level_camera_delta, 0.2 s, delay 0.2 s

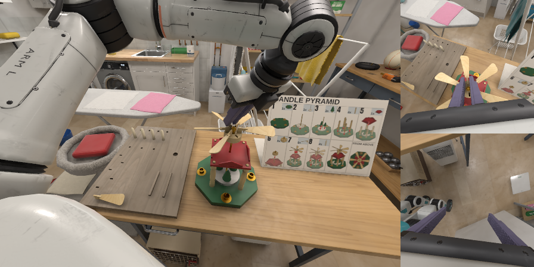R 470 377 -195, 0 100 0, 86 0 -51, 128. L 91 242 362, -21 87 44, 91 0 42, 14. Base. Head 31 39. Camera 510, 0 63 78, 100 0 0

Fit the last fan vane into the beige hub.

R500500500 L475457492500513500500 B500500500 E499500
